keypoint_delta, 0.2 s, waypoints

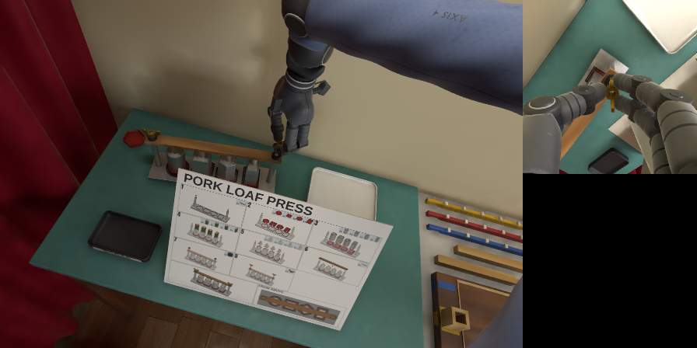R 127 591 489, -1 100 0, 43 1 -90, 6, tips 0 -15 176, 15 12 177, -15 15 178. Base. Camera 1608, 11 83 55, 99 -13 0

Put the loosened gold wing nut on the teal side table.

R521501510505500495496500504t500506497i500497499m500492497 B500500500
